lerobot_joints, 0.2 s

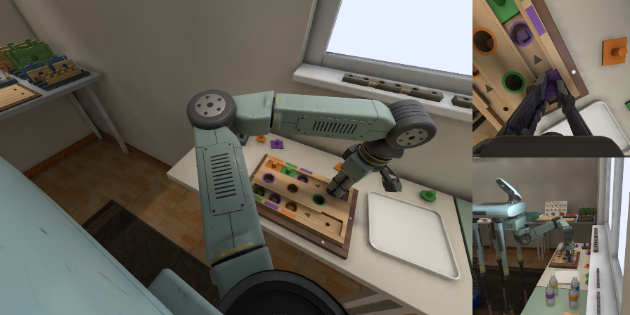R joints -52 102 81 120 81 96 49, 646 -41 59, 6 11 -99, 89 -46 0, 14. Torso joints 585. Base. Camera 223 43 515, 58 37 -73, 54 -84 0
{"j1.pos": -51.8, "j2.pos": 102.0, "j3.pos": 81.2, "j4.pos": 119.6, "j5.pos": 80.8, "j6.pos": 96.3, "j7.pos": 49.1, "grip.pos": 12, "t1.pos": 585.0, "forward.pos": 0.0, "left.pos": 0.0, "turn_left.pos": 0.0}

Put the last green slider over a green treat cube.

{"j1.pos": -55.5, "j2.pos": 101.7, "j3.pos": 80.7, "j4.pos": 120.5, "j5.pos": 81.2, "j6.pos": 96.4, "j7.pos": 51.8, "grip.pos": 6, "t1.pos": 584.9, "forward.pos": 0.0, "left.pos": 0.0, "turn_left.pos": 0.0}
